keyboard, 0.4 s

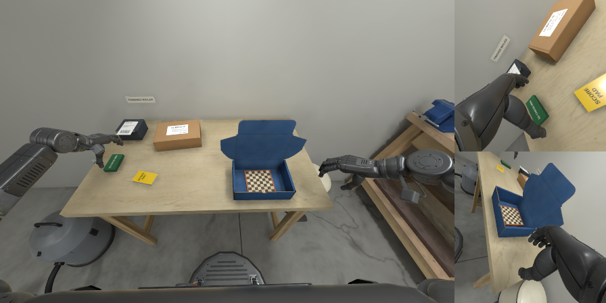R 383 478 289, -11 99 9, -77 -14 62, 64, tips 15 7 124, 21 86 125, 4 86 125, -13 87 121, -28 89 109. L -505 500 433, -17 98 6, -17 3 -99, 96, tips 15 15 121, 21 -111 121, 4 -111 122, -13 -114 118, -28 -111 97. Base. Head -1 48. Camera 1480, 0 74 67, 100 0 0

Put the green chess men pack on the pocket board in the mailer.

R> x1 L> a49 f36 w26 q10 j3 thumb 0 9 -3 index 0 -6 -2 middle 0 -4 -1
